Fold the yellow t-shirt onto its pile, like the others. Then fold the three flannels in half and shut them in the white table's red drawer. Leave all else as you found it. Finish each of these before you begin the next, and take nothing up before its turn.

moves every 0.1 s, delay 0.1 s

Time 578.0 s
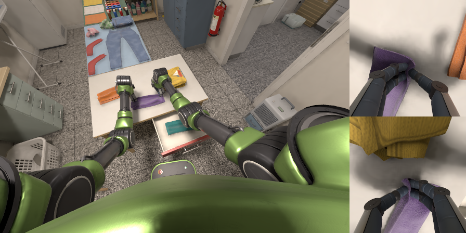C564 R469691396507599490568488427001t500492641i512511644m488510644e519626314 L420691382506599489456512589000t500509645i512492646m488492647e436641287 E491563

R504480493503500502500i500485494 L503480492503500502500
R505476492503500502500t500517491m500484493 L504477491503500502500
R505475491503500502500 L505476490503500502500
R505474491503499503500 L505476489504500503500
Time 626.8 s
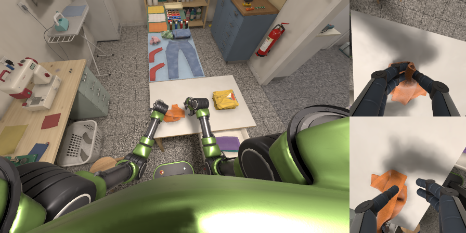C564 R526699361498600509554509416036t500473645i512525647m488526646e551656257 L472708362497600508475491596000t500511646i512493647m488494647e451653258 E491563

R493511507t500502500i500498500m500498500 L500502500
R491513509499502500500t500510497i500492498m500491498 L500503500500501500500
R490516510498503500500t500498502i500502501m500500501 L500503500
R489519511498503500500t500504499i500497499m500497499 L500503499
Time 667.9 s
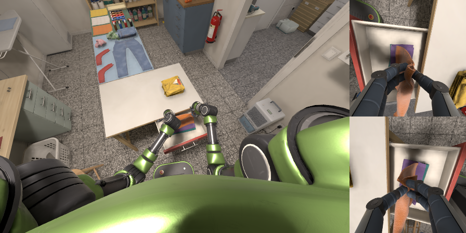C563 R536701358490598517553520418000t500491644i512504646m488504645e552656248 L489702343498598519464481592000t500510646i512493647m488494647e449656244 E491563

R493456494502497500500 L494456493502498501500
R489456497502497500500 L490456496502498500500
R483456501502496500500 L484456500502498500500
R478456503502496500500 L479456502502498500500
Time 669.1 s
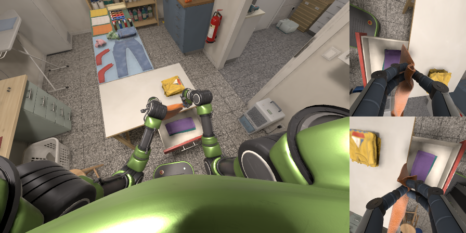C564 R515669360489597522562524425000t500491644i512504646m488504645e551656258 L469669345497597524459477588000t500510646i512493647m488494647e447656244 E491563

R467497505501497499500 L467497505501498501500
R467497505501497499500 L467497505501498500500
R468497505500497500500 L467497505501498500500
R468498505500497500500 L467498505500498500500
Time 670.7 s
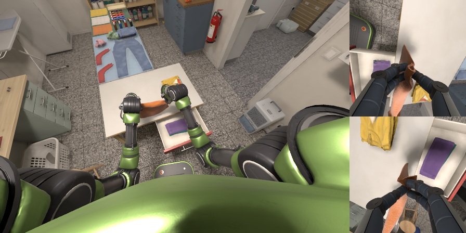C564 R485668366489597522568524431000t500491644i512504646m488504645e542654272 L439668351496597525455476586000t500510645i512493647m488494647e444656244 E491563

L500499499
hold
R501500500 L501499499
hold
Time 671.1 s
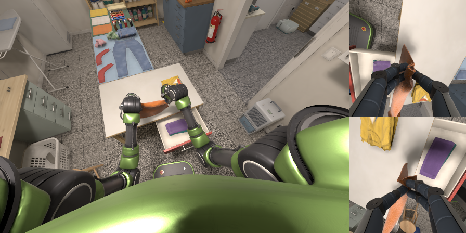C564 R485668366488597522568524431000t500491644i512504646m488504645e542654272 L439668351496597525455476586000t500510645i512493647m488494647e444656244 E491563

hold
R501499499
hold
R501499499500500499500
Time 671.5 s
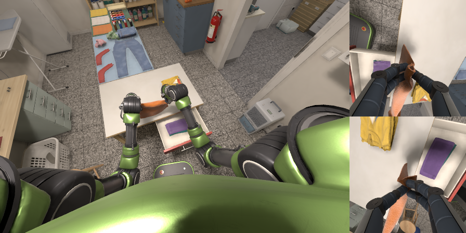C564 R486668366488597522568524431000t500491644i512504646m488504645e542654272 L439668351496597525455476586000t500510646i512493647m488494647e444656244 E491563

hold
hold
hold
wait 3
R499503501 L500503502499500500500
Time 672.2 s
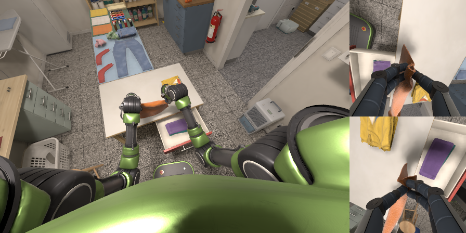C564 R486668366489597522568523431000t500491644i512504646m488504645e542654272 L439668351496597525455476586000t500510646i512493647m488494647e444656244 E491563

R498507504 L499507505
R497511507 L497510508499500499500
R497514509499500500500 L496513509499499499500
R496515510 L496515510
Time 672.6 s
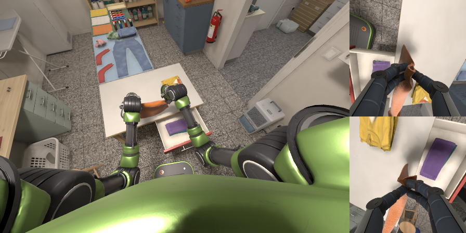C564 R485670367489597522568523431000t500491644i512504646m488504645e541653273 L438670352496597523455477586000t500510645i512493647m488494647e444656245 E491563

R496517511499500499500 L496516511499500500500
R495518512499500499500 L496517512498500500500
R495519513499500499500 L495518514498500499500
R495519515498500499500 L495519515
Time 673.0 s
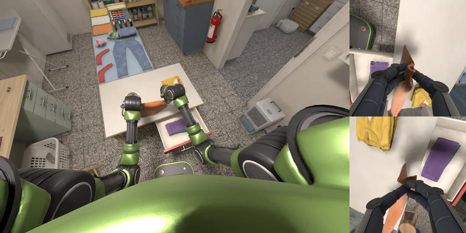C564 R484676371490597520568521430000t500491644i512504646m488504645e540653275 L437676356497598522454479586000t500510645i512493647m488494647e444656248 E491563

R494520516 L494521516498500499500
R494521517498500499500 L494521517498500499500
R494522518498500500500 L494522518498500499500
R494523518498500500500 L493522519498500499500
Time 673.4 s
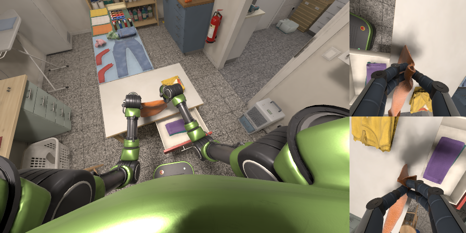C564 R482683377491598518568519430000t500491644i512504646m488504645e538651279 L435682362498598519454482587000t500510645i512493647m488494647e444655252 E491563

R493522519498500500500 L493522519498500499500
R493522519498500499500 L493522519498500500500
R493521520498500499500 L493522520498500500500
R494522520498500499500 L493522520498500499500
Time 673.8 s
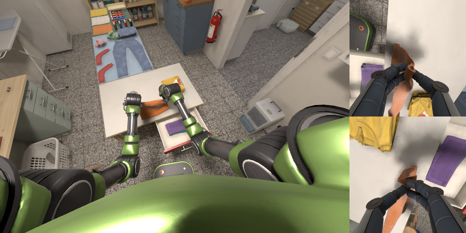C564 R479690383492599515569516429000t500491644i512504646m488504645e536649285 L433690368499599516454485587000t500510645i512493647m488494647e443654257 E491563

R494521520498500499500 L493521520498500499500
R494520520498500500500 L493521519498500499500
R493519519498500500500 L493520519498500500500
R494519518498500500500 L494519518498500500500
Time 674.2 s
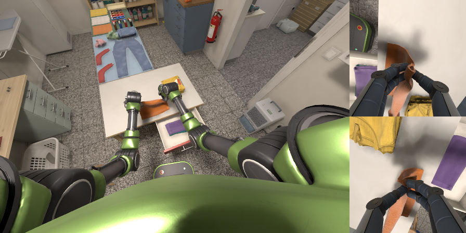C564 R477697389493599512569514429000t500491644i512504646m488504645e533645291 L430697374500599514454488588000t500510645i512493647m488493647e442652264 E491563

R494517517498500499500 L494517518498500499500
R494516517498500499500 L494516517
R494515516 L494515516499499499500
R495514515498500500500 L494514514499499500500
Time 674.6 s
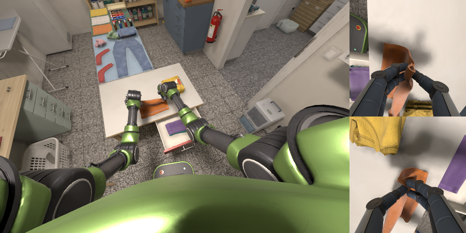C564 R475703395494599510569511428000t500491644i512504646m488504645e529641299 L428703380500599511454490588000t500510645i512493647m488493647e441649271 E491563

R495512513 L495512513499500500500
R496510512 L496511511499500500500
R497508510499500500500 L497509510499500500500
R498505507 L498506506
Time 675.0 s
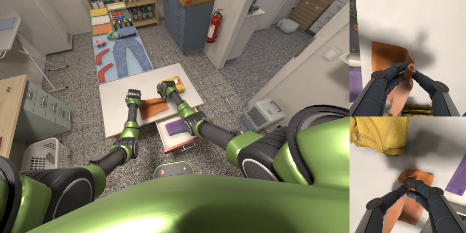C564 R473707400494599508569510428000t500491644i512504646m488504645e526635306 L427707385501600510453492588000t500510645i512493647m488493647e441647276 E491563

hold
hold
hold
R501499498
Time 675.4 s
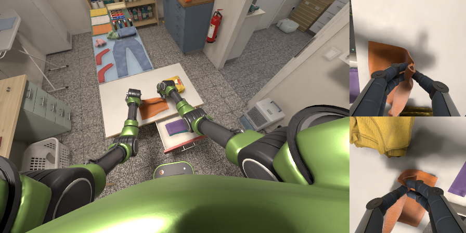C564 R473709401494600507569510428000t500491644i512504646m488504645e525632309 L426709386501600509453492588000t500510645i512493647m488493647e440645279 E491563

hold
hold
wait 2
R502495496 L501495497
R503490493 L502491494
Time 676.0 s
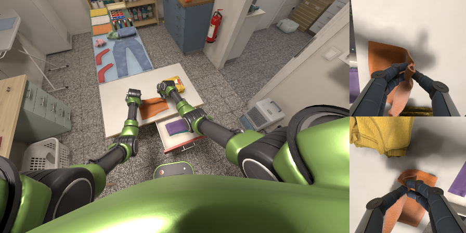C564 R473709401494600507569510428000t500491644i512504646m488504645e525632309 L426709386501600509453492588000t500510645i512493647m488493647e440645279 E491563

R504486489501499500500 L504487491
R504483487 L505485489
R505482485 L505482487501500500500
R505481485501500500500 L505481486
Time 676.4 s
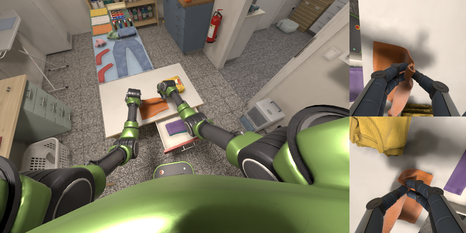C564 R474705398494599508569510429000t500491644i512504646m488504645e527636305 L427705384501600510453492588000t500510645i512493647m488493647e441647277 E491563

R506480484501500500500 L505481484501500500500
R507480482 L506480484
R507478481501499500500 L507479482501500501500
R507478480501499500500 L507478481
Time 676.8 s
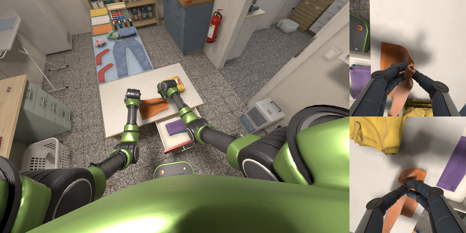C564 R476699394494599509569511429000t500491644i512504646m488504645e530641299 L429699379501599511453491588000t500510645i512493647m488493647e441649272 E491563

R508477478502499500500 L507478479502500501500
R508477477 L508477478
R509477476501499501500 L508477477
R509477475501499501500 L509477476501501500500
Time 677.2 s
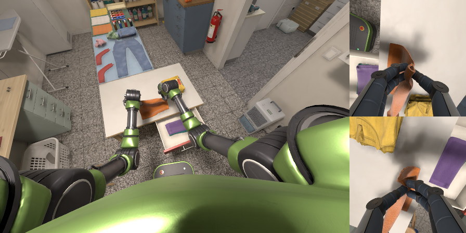C564 R478692387493599511570513430000t500491644i512504646m488504645e532645292 L431692373500599513453489588000t500510645i512493647m488493647e442651265 E491563

R510477474 L509477475501501500500
R509477473501499500500 L509477474
R510476472501498500500 L510475473501500500500
R510475471 L510475471
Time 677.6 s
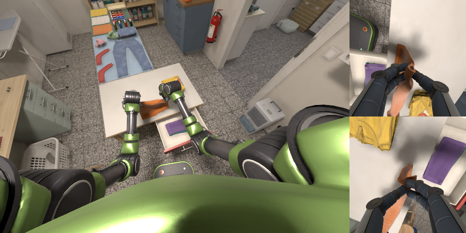C564 R481684379493599512571514431000t500491644i512504646m488504645e536649285 L433685365500599514454487588000t500510645i512493647m488493647e443653259 E491563

R511475470501498500500 L511475470
R511476470501498500500 L511476469501500500500
R511480469 L511478469
R511483469500498499500 L511481469
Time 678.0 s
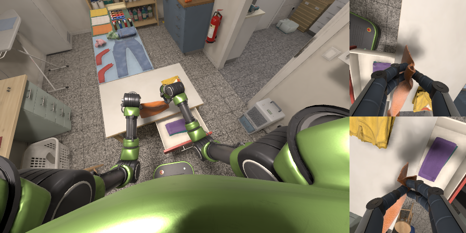C564 R484677370492599514572515432000t500491644i512504646m488504645e539651279 L437677356499599515454486588000t500510645i512493647m488493647e444655252 E491563

R511488469500498499500 L511486468
R511492469500497499500 L511491468
R511497468500497500500 L511496467
R512501467499497500500 L512501466
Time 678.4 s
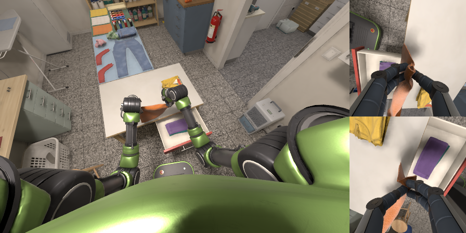C564 R487673361493599514574515434000t500491644i512504646m488504645e542654272 L440673347500599516454486588000t500510645i512493647m488493647e444656245 E491563

R512504467499497499500 L512504466499500500500
R511506469499497499500 L511506468
R509507474499497499500 L510508473499500500500
R508509479 L507509478
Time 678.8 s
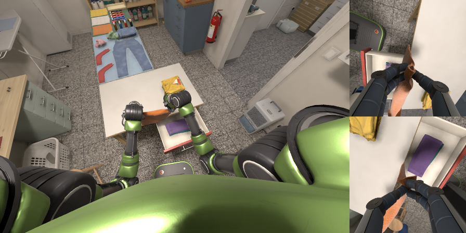C563 R491674351493599513576514436000t500491644i512504646m488504645e546655264 L444674337499599515454487588000t500510645i512493647m488493647e443656235 E491563

R506511485 L506512484499500500500
R504515489500499500500 L504514489
R502518493500499500500 L503518493
R502521494 L502520495
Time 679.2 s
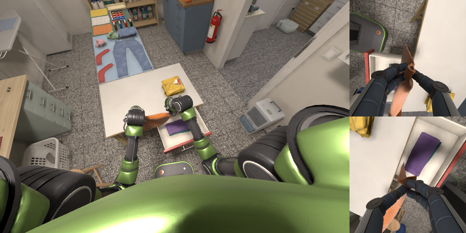C563 R493678347493599512577513437000t500491644i512504646m488504645e549656259 L446678332499599514454487588000t500510645i512493647m488493647e442656229 E491563

R502521496 L501522496
R501520497 L501520496
R501515498 L501514498
hold
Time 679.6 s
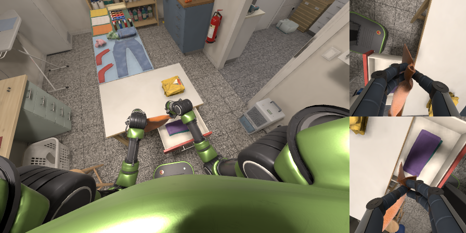C563 R493685346493599512577513438000t500491644i512504646m488504645e551656256 L446685331499599514454487588000t500510645i512493647m488493647e442656226 E491563

hold
hold
hold
hold
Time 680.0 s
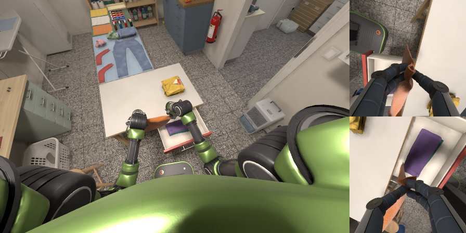C563 R493686345493599512577513438000t500491644i512504646m488504645e551656255 L446686331499599514454487588000t500510645i512493647m488493647e442656225 E491563

hold
hold
hold
hold
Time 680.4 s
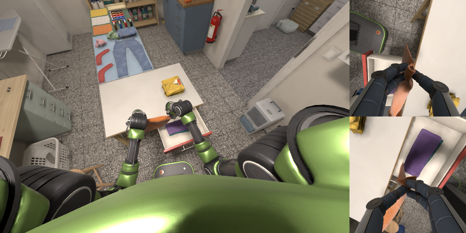C563 R493686345493599512577513438000t500491644i512504646m488504645e551656255 L446686331499599514454487588000t500510645i512493647m488493647e442656225 E491563

hold
hold
hold
hold
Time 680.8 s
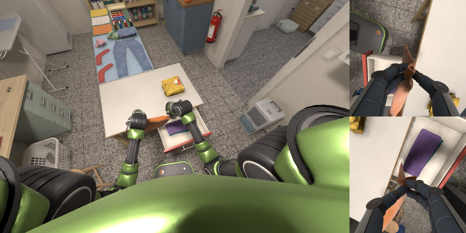C563 R493686345493599512577513438000t500491644i512504646m488504645e551656255 L446686331499599514454487588000t500510645i512493647m488493647e442656225 E491563

hold
hold
hold
hold
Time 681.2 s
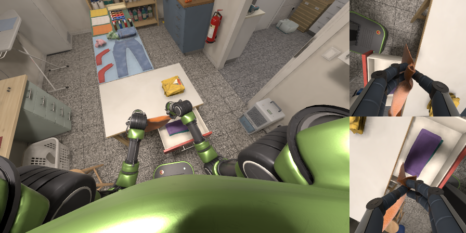C563 R493686346493599512577513438000t500491644i512504646m488504645e551656255 L446686331499599514454487588000t500510645i512493647m488493647e442656225 E491563

hold
hold
hold
hold
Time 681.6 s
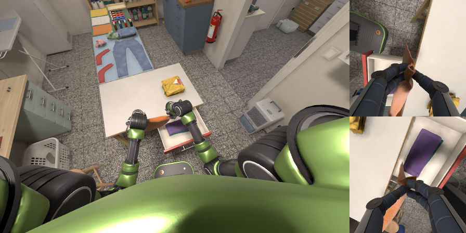C563 R493686346493599512577513438000t500491644i512504646m488504645e551656255 L446686331499599514454487588000t500510645i512493647m488493647e442656225 E491563

hold
hold
hold
hold
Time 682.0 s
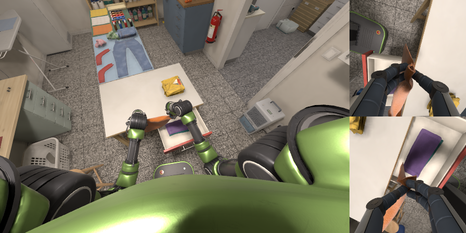C563 R493686346493599512577513438000t500491644i512504646m488504645e551656255 L446686331499599514454487588000t500510645i512493647m488493647e442656225 E491563

hold
hold
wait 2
R499500503 L498500503
R497501507500501500500 L497501508
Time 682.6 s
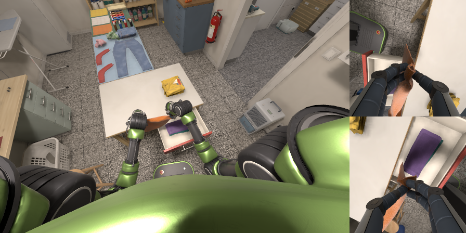C563 R493686345493599512577513438000t500491644i512504646m488504645e551656255 L446686331499599514454487588000t500510645i512493647m488493647e442656225 E491563

R495501512 L495502513
R495502515500502500500 L494503516
R494502517 L493503518
R493502518500502501500 L493503519
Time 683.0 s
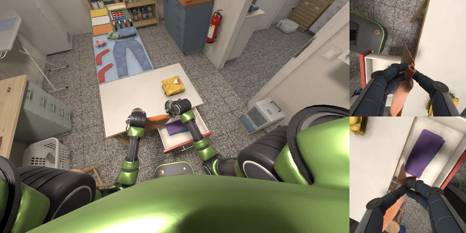C563 R492687349493599512576513437000t500491644i512504646m488504645e550656258 L445687334500599514454488588000t500510645i512493647m488493647e442656228 E491563

R493503519500502501500 L493503521501499500500
R492503521500502501500 L492503522
R492504523500502500500 L491503524
R491503525500502500500 L491504525
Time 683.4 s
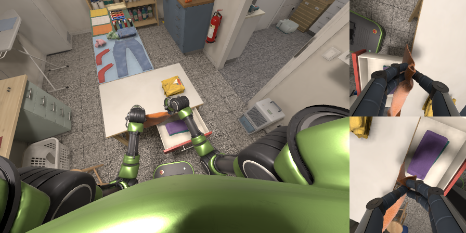C563 R489688355492599512575514435000t500491644i512504646m488504645e547656263 L442688341499599514454487588000t500510645i512493647m488493647e443656234 E491563

R490504526500503500500 L490504527
R490504526 L489505527
R489504527500502500500 L489504528500500500500
R489504528500502500500 L489504529499500500500
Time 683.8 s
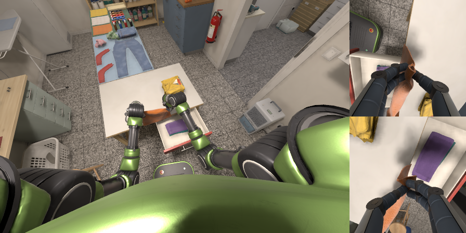C564 R486690363493599512573513433000t500491644i512504646m488504645e543654270 L439690349499599514453487588000t500510645i512493647m488493647e444656242 E491563

R489504529499503500500 L489504529
R489505530 L488505529
R489505530499502500500 L488506529
R489506529500502500500 L488507529500500500500
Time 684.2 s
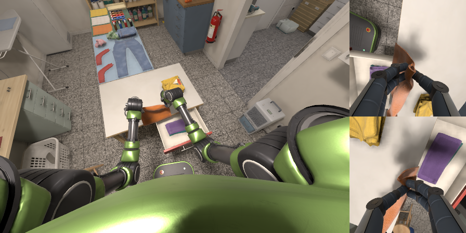C564 R483691373493599511571512431000t500491644i512504646m488504645e539652279 L435692359500599513453488588000t500510645i512493647m488493647e443655251 E491563

R489507529500502501500 L489507529
R489508529500502500500 L489508529499500500500
R489509529 L489509528
R489510528499501500500 L489511527
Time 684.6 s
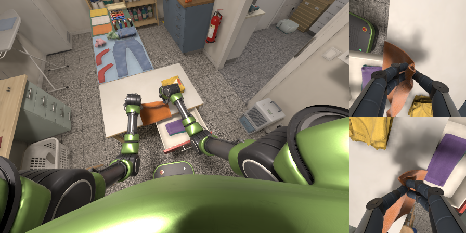C564 R479694382493599510570512429000t500491644i512504646m488504645e535648287 L432694368500599512453489588000t500510645i512493647m488493647e443653260 E491563

R490512527 L490512525500500500500
R490512525 L491512523
R491513522500501500500 L492512520500500500500
R492513519 L493513518
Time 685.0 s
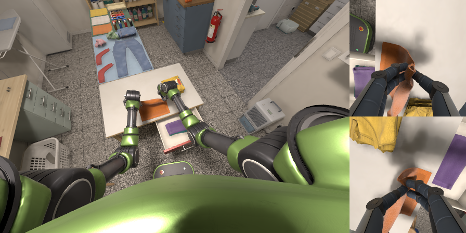C564 R475698391494599509569511429000t500491644i512504646m488504645e530643296 L428698377500599511454490588000t500510645i512493647m488493647e442650268 E491563

R494514517499501500500 L494514516499500499500
R495515515 L494515514
R495515514 L495515513
R495516512 L496515511
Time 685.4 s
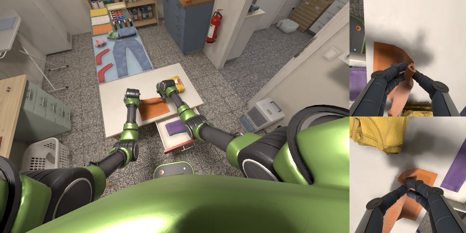C564 R473703397494599508569510428000t500491644i512504646m488504645e527637303 L426703383501599510454491588000t500510645i512493647m488493647e441648275 E491563

R496514510 L496514509500500500500
R497513508500500500500 L497512507
L498508505
R500504501
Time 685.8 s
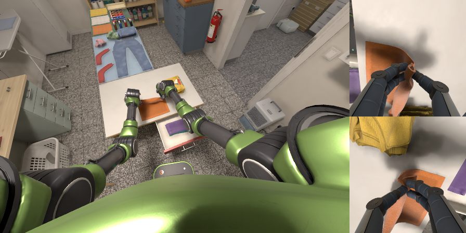C564 R471708401494600508569510428000t500491644i512504646m488504645e524632309 L425708386501600510454492588000t500510645i512493647m488493647e440646279 E491563

hold
hold
hold
hold
hold
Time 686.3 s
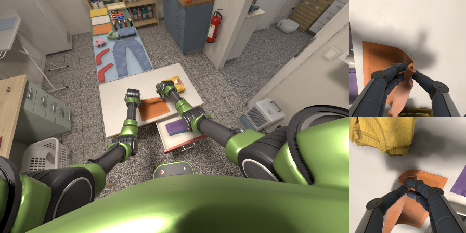C564 R471709402494600508569510428000t500491644i512504646m488504645e524631310 L424709387501600510454492588000t500510645i512493647m488493647e440645280 E491563

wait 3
R501498498
Re499501502 L501498499e500501504
Re500506501 Le500505503
Re500512500 Le500510503
Re501517499 Le500515502
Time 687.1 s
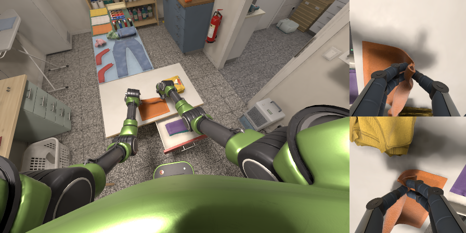C564 R471709402494600508569510428000t500491644i512504646m488504645e524631310 L424709387501600510454492588000t500510645i512493647m488493647e440645280 E491563

R501498499e501522499 L500498499e500519502
Re501525498 Le500522502
Re501527499 L500498499499500500500e499523503
Re501527499 Le500525504
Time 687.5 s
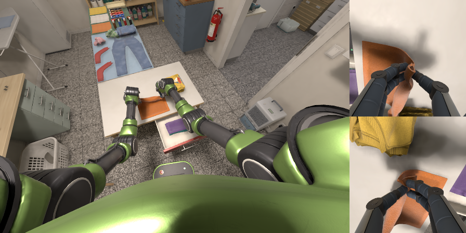C564 R471703402494600508569510428000t500491644i512504646m488504645e525633308 L424703387501599510454492588000t500510645i512493647m488493647e440645279 E491563

Re500527500 Le500525504
Re500527501 Le500525504
Re500526502 Le500525504
Re499525502 L501499499e500525504
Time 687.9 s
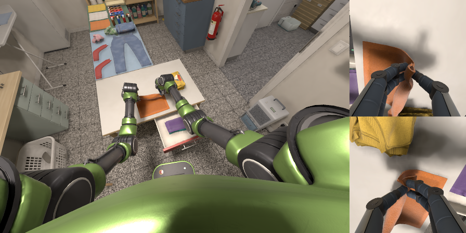C564 R471695402494600508569510428000t500491644i512504646m488504645e525634307 L424695387501600509454492588000t500510645i512493647m488493647e440645280 E491563

Re499525503 Le500524505
Re499522503 Le500522505
Re499518504 Le500518505
Re499513504 L500500499e500514504
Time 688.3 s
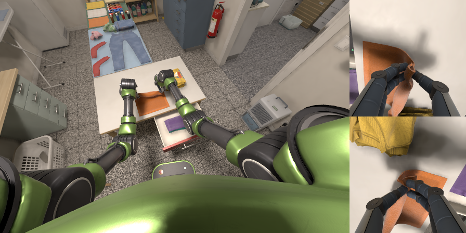C564 R471686402494600508569510428000t500491644i512504646m488504645e525634307 L424686387501600509454492588000t500510645i512493647m488493647e440645281 E491563

R500500499 Le500509503
hold
hold
hold
